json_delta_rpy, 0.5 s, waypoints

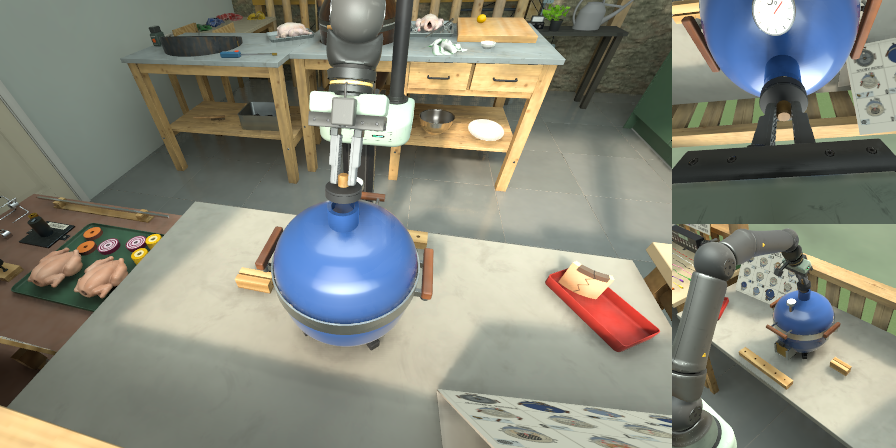R 714 136 368, 42 -1 -91, 0 100 -1, 17. Base. Camera 1109 236 644, -70 -21 -68, -25 97 -4

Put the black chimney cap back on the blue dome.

{"arm": {"position": {"x": 2.6, "y": -1.0, "z": -18.8}, "rotation": {"roll": 0.5, "pitch": 0.1, "yaw": 0.5}, "grip": 0.00}}
